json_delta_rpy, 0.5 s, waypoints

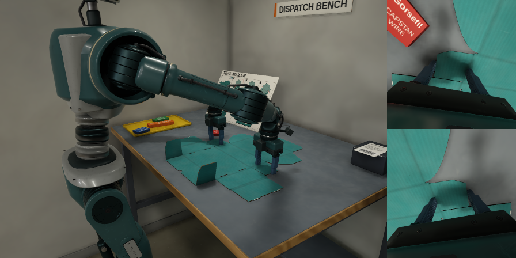R 551 -174 15, 0 5 -100, 0 -100 -5, 73. L 548 158 15, 0 -6 -100, 2 -100 6, 73. Base. Camera -159 -906 519, 46 83 -33, 87 -49 -3

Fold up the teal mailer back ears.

{"right": {"position": {"x": -0.6, "y": 15.2, "z": 24.1}, "rotation": {"roll": 1.6, "pitch": 0.2, "yaw": -0.1}, "grip": 0.64}, "left": {"position": {"x": -0.7, "y": -15.5, "z": 24.3}, "rotation": {"roll": -2.0, "pitch": -0.2, "yaw": -0.8}, "grip": 0.63}, "base": {"forward": -0.5, "left": -0.1, "turn_left": 0.0}}
